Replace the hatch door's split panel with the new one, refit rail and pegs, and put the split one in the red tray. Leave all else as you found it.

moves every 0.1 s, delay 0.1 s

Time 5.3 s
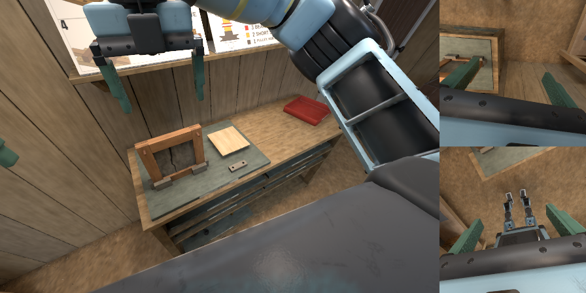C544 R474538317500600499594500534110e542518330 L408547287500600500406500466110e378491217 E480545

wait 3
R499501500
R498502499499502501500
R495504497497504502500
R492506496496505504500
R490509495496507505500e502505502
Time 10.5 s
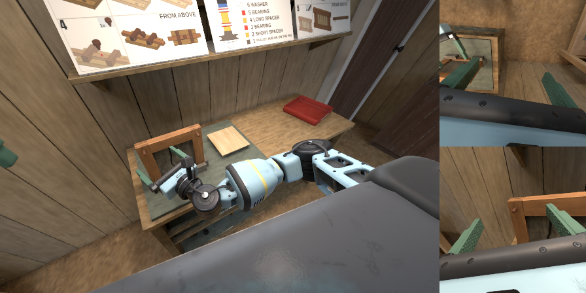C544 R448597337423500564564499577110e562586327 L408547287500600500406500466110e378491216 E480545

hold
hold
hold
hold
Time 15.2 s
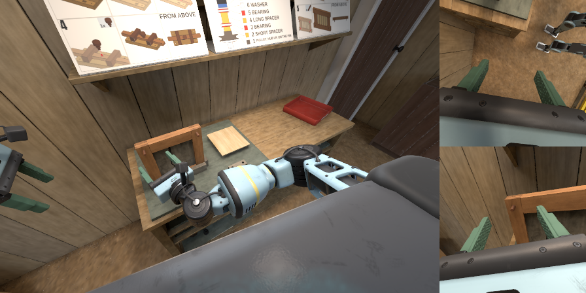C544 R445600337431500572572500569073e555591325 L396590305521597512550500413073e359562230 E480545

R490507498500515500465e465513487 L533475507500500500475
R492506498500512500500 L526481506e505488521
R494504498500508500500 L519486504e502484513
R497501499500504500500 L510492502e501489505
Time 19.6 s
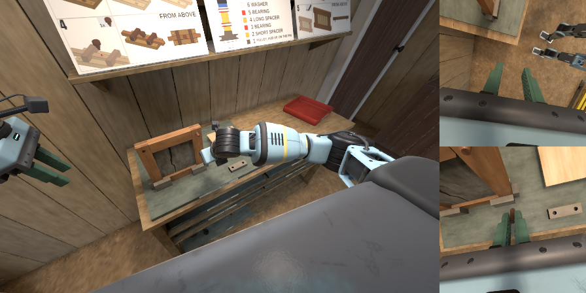C544 R490624361474585545587500549009e580579327 L412577308521597512550500413034e362556242 E480545

R532512515483500491500
R532512515483500491500
R532513514484500490500
R530516514484500490500e495493504
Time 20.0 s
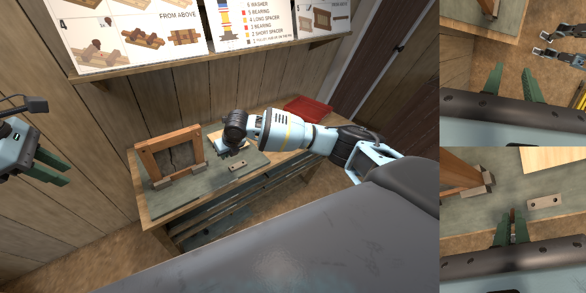C544 R504629368486596523587501549009e584575328 L412577308521597512550500413034e362556242 E480545

R523523513486501492500
R515529511489501493500
R508530507492500495500
R503525505495500497500
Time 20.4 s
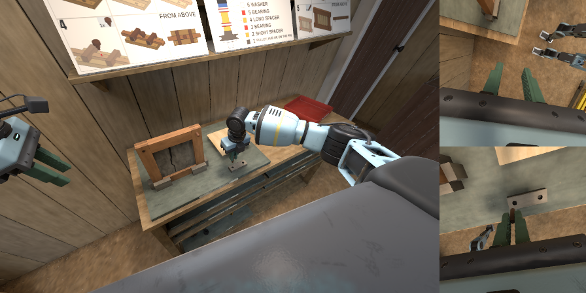C544 R513640373498600504587500548009e579575329 L412577308521597512550500413034e362556242 E480545

R501515502
hold
hold
R500504500
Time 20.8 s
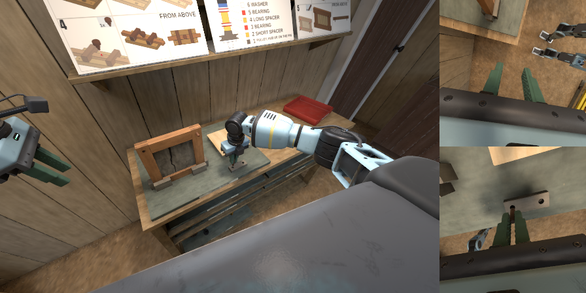C544 R513645374499600501588500548009e575577329 L412577308521597512550500413034e362556242 E480545

R500509499
R500511499
R500511500
R500510500
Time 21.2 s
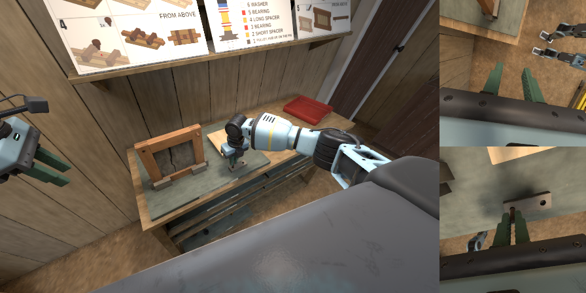C544 R513648374499600501588500548009e575579329 L412577308521597512550500413034e362556242 E480545

R500509500
R500506500
hold
hold
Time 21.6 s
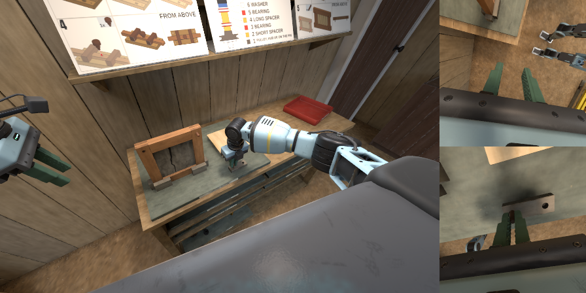C544 R513652374499600501588500548009e574580328 L412577308521597512550500413034e362556242 E480545

hold
R500500500500500500515
hold
hold
hold
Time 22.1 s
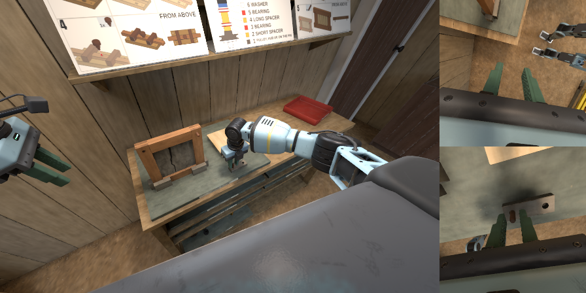C544 R513652374499600501588500548024e574580328 L412577308521597512550500413034e362556242 E480545

R499492500
R499478500
R497468499503500502500
R493465498509500505500e518485501
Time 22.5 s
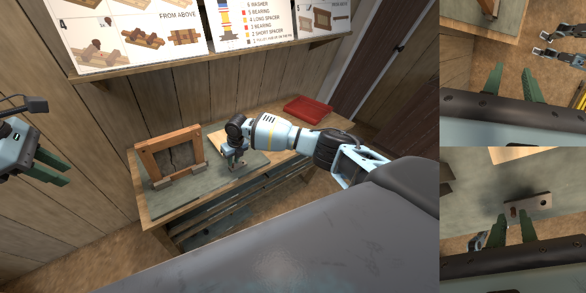C544 R513645374499600501588500548024e575579329 L412577308521597512550500413034e362556242 E480545

R490470496513500507500
R488478497515500508500
R487485496515500509500
R487486496516500509500
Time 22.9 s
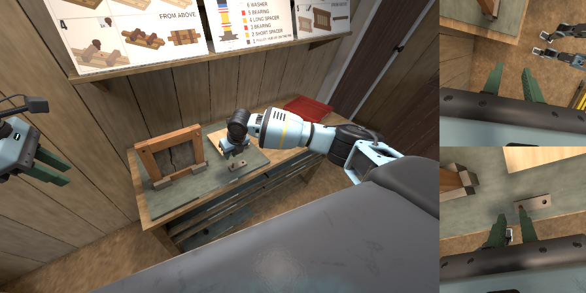C544 R508634372489597521588500548024e583575328 L412577308521597512550500413034e362556243 E480545

R487486496517500509500
R487487495516499509500
R487486495516499509500
R487486496516500509500
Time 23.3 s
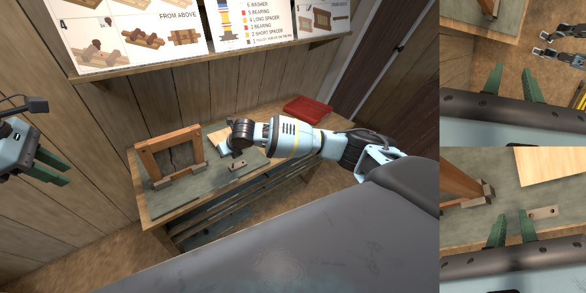C544 R503628370476587543587500549024e589576325 L412577308521597512550500413034e362556242 E480545

R487486496516500509500
R488485495516500509500
R488485494517500510500
R488485495517500510500e503510494
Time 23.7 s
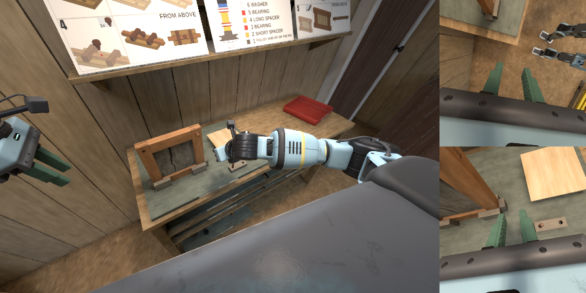C544 R497622368465570562587500548024e592580322 L412577308521597512550500413034e362556242 E480545

R487485495516500509500
R487484494516500509500
R488484493516500509500
R489484493517500509500
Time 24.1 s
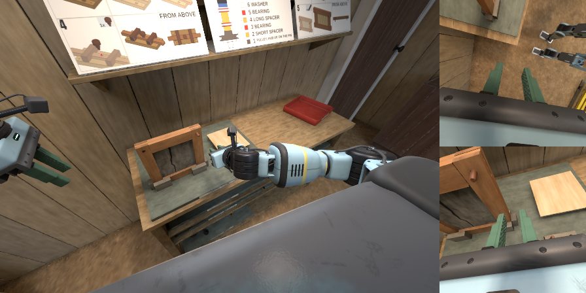C544 R492615366457548577587501548024e593585319 L412577308521597512550500413034e362556242 E480545

R489484494517500509500
R488484493517499509500
R488484493516500509500e493514493
R489485493516500509500e492513494
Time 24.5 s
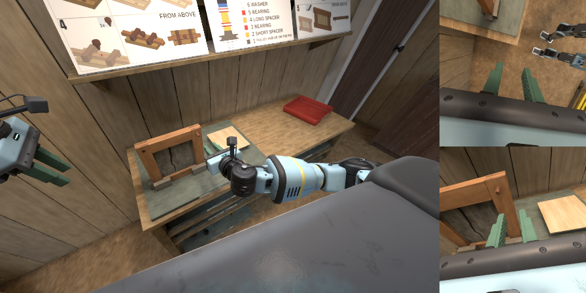C544 R487608363452522585587500549024e591592316 L412577308521597512550500413034e362556242 E480545

R491486494514500508500
R494490494511500505500
R496492497507500504500
R498498499503500502500
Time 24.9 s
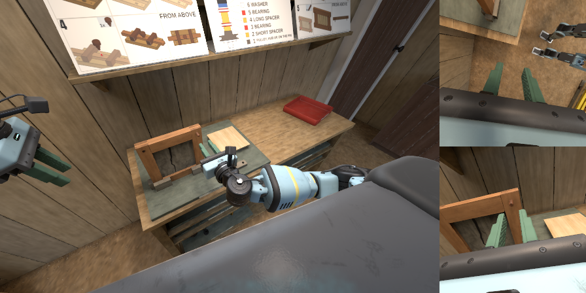C544 R483603360451501587587500549024e588597313 L412577308521597512550500413034e362556242 E480545

hold
hold
R494499510
R489499520
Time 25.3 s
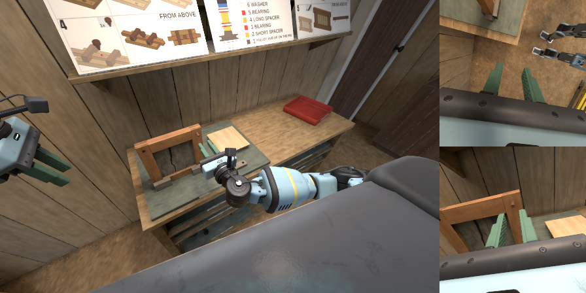C544 R483603361451500587587501549024e587598313 L412577308521597512550500413034e362556242 E480545

R486500525
R486501525e485496509
R488499521e487495509
R492500515e490497506
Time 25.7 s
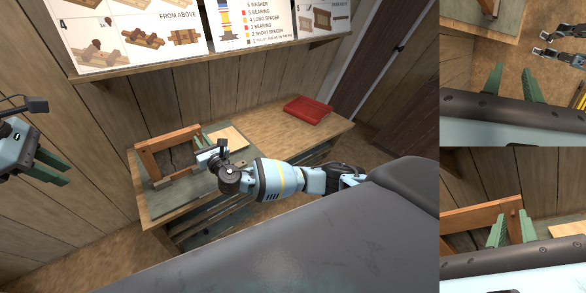C544 R477602371451499587587500549024e581597316 L412577308521597512550500413034e362556242 E480545

R496501507
hold
hold
R501500500500500500476
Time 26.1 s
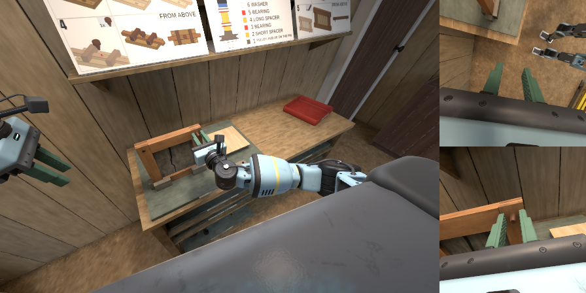C544 R475602374451499587587501549024e579596318 L412577308521597512550500413034e362556242 E480545

R500500500
hold
R500500500
hold
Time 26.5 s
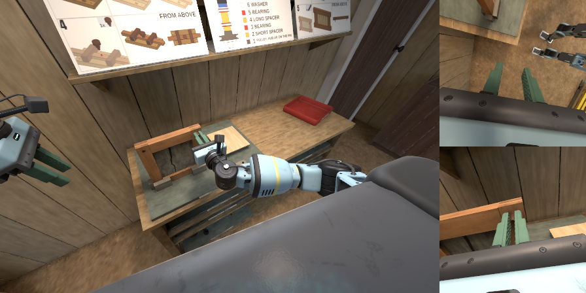C544 R476602374451499587587501549009e579596318 L412577308521597512550500413034e362556242 E480545

hold
R507500488
R514500475
R520502469498500498500e521500491
R523505472494500497500e523495493
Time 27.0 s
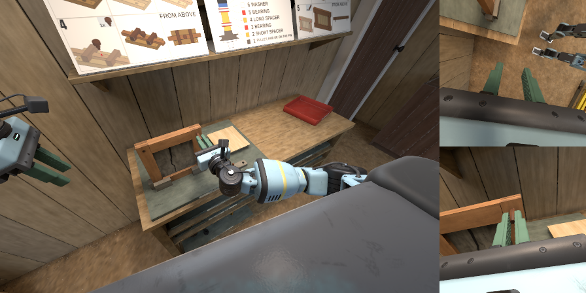C544 R480602367451500587587501549009e582597316 L412577308521597512550500413034e362556242 E480545

R523509486490501495500e522490497
R521514500486501492500
R518514508484500491500
R517514510483500491500
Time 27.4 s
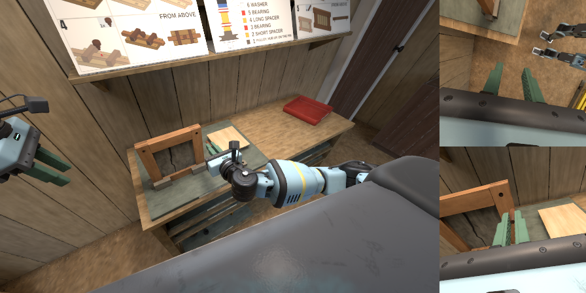C544 R489607363453519586588500548009e591594314 L412577308521597512550500413034e362556242 E480545

R518514510483500491500
R518514510484500491500
R518514510484500491500
R518514510483500491500e507478508
